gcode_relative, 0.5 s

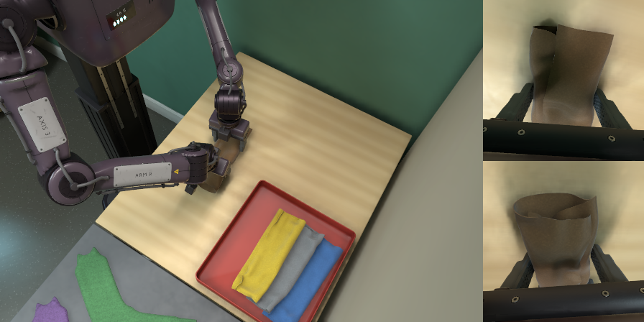R 287 44 817, -12 36 -93, -96 -29 1, 72. L 262 138 815, 0 0 -100, 96 29 0, 78. Base. Camera 722 -386 1957, -30 38 -88, 76 64 2

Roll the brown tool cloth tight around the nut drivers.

T1 G91 G1 X-2.7 Y-1.3 Z-0.4 A0.2 B-0.1 C0.0 S65.9
T2 G91 G1 X-2.8 Y-0.3 Z0.2 A-0.1 B0.2 C0.1 S69.4
